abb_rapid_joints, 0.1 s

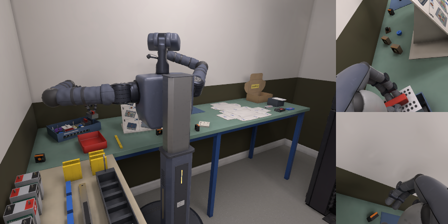R joints 111 46 -82 106 74 -99 73, 545 -210 329, 0 0 -100, 95 -30 0, 29, tips 15 25 124, 24 69 125, 7 69 125, -10 40 66, -21 39 60. L joints 81 71 -81 90 122 -73 -49, 494 329 136, -16 -9 -98, -40 92 -2, 7, tips 15 -36 124, 23 -58 125, 7 -57 125, -10 -42 56, -22 -42 51. Torso joints 694. Base. Camera -887 467 547, 84 -45 -31, -47 -88 1
T_ROB_R: MoveAbsJ [110.6,46.3,-81.6,106.0,74.1,-99.1,72.7], vmax, fine, tool0;
T_ROB_R: g_MoveTo 29.3;
T_ROB_R: Set_thumb [15.4,24.9,124.1];
T_ROB_R: Set_index [23.5,69.4,125.5];
T_ROB_R: Set_middle [6.6,69.1,125.2];
T_ROB_R: Set_ring [-9.9,40.5,66.4];
T_ROB_R: Set_little [-21.2,38.9,59.7];
T_ROB_L: MoveAbsJ [81.5,70.6,-80.8,89.8,122.4,-72.9,-49.5], vmax, fine, tool0;
T_ROB_L: g_MoveTo 6.7;
T_ROB_L: Set_thumb [15.3,-36.1,124.0];
T_ROB_L: Set_index [23.3,-58.1,124.8];
T_ROB_L: Set_middle [6.7,-57.4,125.0];
T_ROB_L: Set_ring [-10.0,-42.5,56.0];
T_ROB_L: Set_little [-21.8,-41.7,50.7];
Set_torso [694.0];
Set_base [0.0,0.0,0.0];

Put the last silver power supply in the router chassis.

T_ROB_R: MoveAbsJ [110.9,46.3,-81.5,105.8,74.3,-99.2,72.5], vmax, fine, tool0;
T_ROB_R: Set_thumb [15.6,25.4,124.1];
T_ROB_R: Set_index [24.0,69.0,124.9];
T_ROB_R: Set_little [-21.0,38.9,59.8];
T_ROB_L: MoveAbsJ [80.2,69.7,-85.1,87.0,124.9,-72.6,-57.8], vmax, fine, tool0;
T_ROB_L: g_MoveTo 0.0;
T_ROB_L: Set_thumb [17.2,-57.5,115.1];
T_ROB_L: Set_index [21.6,-48.1,121.1];
T_ROB_L: Set_middle [5.1,-46.6,120.0];
T_ROB_L: Set_ring [-10.5,-42.0,56.6];
T_ROB_L: Set_little [-21.4,-41.7,50.7];
Set_torso [691.4];
